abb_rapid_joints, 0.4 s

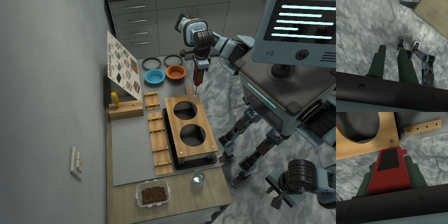R joints 141 64 -76 132 -58 107 -84, 320 -264 1112, 1 1 -100, -35 -94 -1, 42. L joints 153 68 -109 119 109 -96 50, 411 335 1052, 0 0 -100, 0 -100 0, 22. Torso joints 403. Base. Camera 834 319 1858, -29 -51 -81, -86 52 -2
T_ROB_R: MoveAbsJ [141.3,63.7,-76.5,132.3,-57.6,106.8,-84.3], vmax, fine, tool0;
T_ROB_R: g_MoveTo 41.8;
T_ROB_L: MoveAbsJ [153.2,67.9,-109.2,118.9,108.6,-96.3,50.1], vmax, fine, tool0;
T_ROB_L: g_MoveTo 21.7;
Set_torso [403.0];
Set_base [0.0,0.0,0.0];

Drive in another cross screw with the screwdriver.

T_ROB_R: MoveAbsJ [141.0,63.8,-76.5,132.2,-58.0,106.5,-84.6], vmax, fine, tool0;
T_ROB_R: g_MoveTo 32.0;
